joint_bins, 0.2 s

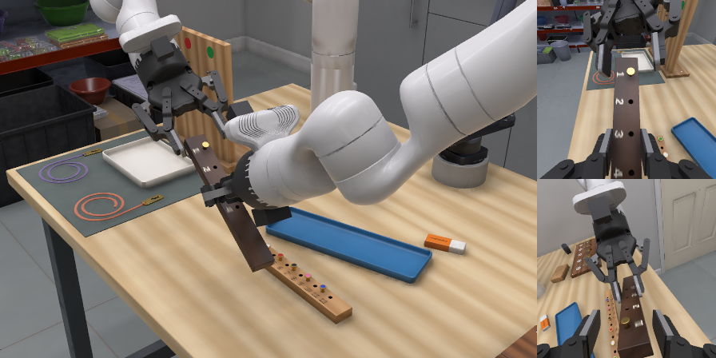R joints -35 74 -82 100 26 31 42, 522 -19 209, 0 88 -48, 96 -14 -26, 57. L joints -32 58 -53 102 -26 34 109, 525 73 163, 0 -84 -54, -100 -1 0, 29. Camera 867 750 592, -45 -75 -48, -86 52 -1

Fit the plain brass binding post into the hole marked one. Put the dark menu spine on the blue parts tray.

128 134 118 129 149 132 150 119 128 128 128 128 128 128 128 0
